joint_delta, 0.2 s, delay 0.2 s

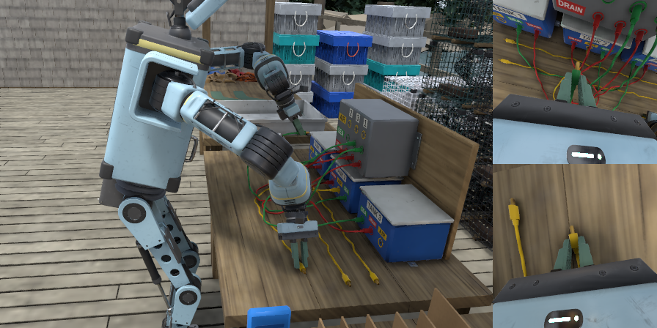R joints 87 49 -120 100 -129 78 -26, 389 -398 16, 3 -50 -86, -100 -9 1, 14. L joints 110 23 -101 112 -119 82 -84, 489 61 273, 48 3 -87, 6 -100 0, 14. Torso joints 484. Base. Camera 72 -1358 738, 14 91 -38, 99 -14 3

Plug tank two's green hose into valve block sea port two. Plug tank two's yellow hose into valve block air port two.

R500500500498501499499486 L476434506280514409341486 B500500500
